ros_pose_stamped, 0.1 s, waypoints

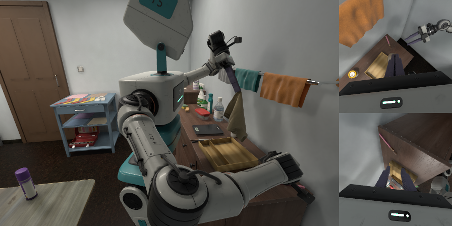R 505 -83 157, 14 76 -63, -78 -30 -55, 40. L 391 117 430, 43 -29 -85, -32 -93 16, 2. Base. Camera 291 -664 588, -26 90 -35, 96 27 -2
right_pose: {position: {x: 0.5045, y: -0.0833, z: 0.1574}, orientation: {x: -0.797, y: 0.424, z: 0.129, w: 0.412}}
right_gripper: {position: 0.0399}
left_pose: {position: {x: 0.3914, y: 0.1167, z: 0.4302}, orientation: {x: 0.953, y: -0.138, z: 0.244, w: 0.119}}
left_gripper: {position: 0.0018}
base: {forward: 0.0000, left: 0.0000, turn_left: 0.000}

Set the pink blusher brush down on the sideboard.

right_pose: {position: {x: 0.4736, y: -0.0888, z: 0.1749}, orientation: {x: -0.756, y: 0.454, z: 0.212, w: 0.421}}
left_pose: {position: {x: 0.3954, y: 0.1017, z: 0.4216}, orientation: {x: 0.965, y: -0.031, z: 0.221, w: 0.140}}
left_gripper: {position: 0.0008}
base: {forward: 0.0000, left: 0.0000, turn_left: 0.001}
